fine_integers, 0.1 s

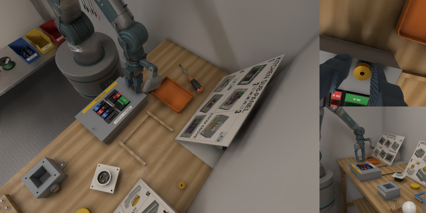R 436 -20 86, 4 -15 -99, 100 1 4, 33. Base. Camera 781 -261 713, -30 34 -89, 76 65 -1
43592,-2048,8579,21162,21238,-1186,3347,0,0,0

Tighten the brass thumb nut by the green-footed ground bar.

43319,-1360,8584,15210,25889,-303,3347,11,-8,0
